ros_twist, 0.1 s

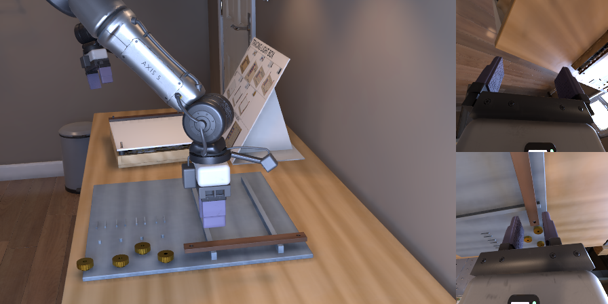R 284 -706 86, 0 -1 -100, 1 -100 1, 36. L 59 387 113, 15 -31 -94, 42 -84 34, 94. Base. Camera 167 -1682 521, 14 94 -31, 99 -16 -3

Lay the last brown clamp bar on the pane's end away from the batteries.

right_twist: {linear: {x: 0.105, y: 0.001, z: -0.043}, angular: {x: 0.00, y: 0.00, z: 0.00}}
right_gripper: {position: 0.036}
left_twist: {linear: {x: 0.000, y: 0.000, z: 0.000}, angular: {x: 0.00, y: 0.00, z: 0.00}}
left_gripper: {position: 0.094}
cmd_vel: {linear: {x: 0.000, y: 0.000}, angular: {z: 0.00}}
